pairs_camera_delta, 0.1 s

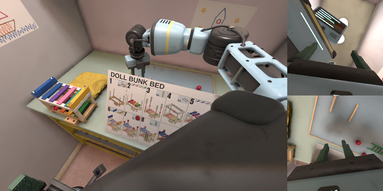R -29 -107 625, 0 64 77, 94 -26 22, 42. L -145 165 181, 17 -71 -69, -93 -35 12, 110. Base. Head -30 50. Camera 550, 0 -64 -77

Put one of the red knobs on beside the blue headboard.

R: position x=+54 y=+29 z=+3 rotation rx=+0.0 ry=-4.7 rz=-5.6 | L: position x=+0 y=+0 z=+0 rotation rx=+0.0 ry=+0.0 rz=+0.0 | base forward=+0 left=+0 turn_left=+0.0
